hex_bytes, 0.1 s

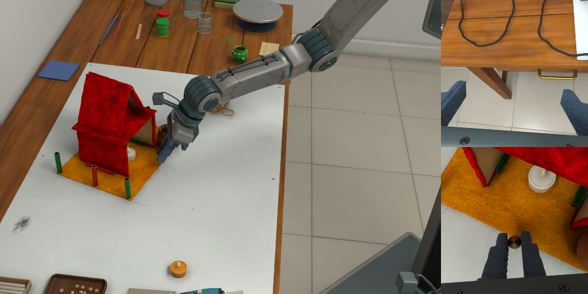R -112 1006 1219, -48 88 -5, -10 0 100, 14. L 260 860 546, -67 73 -11, 8 23 97, 110. Camera 1812, 2 62 78, 100 -4 0

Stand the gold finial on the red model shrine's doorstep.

800800800800800800E1E800800800800800800000
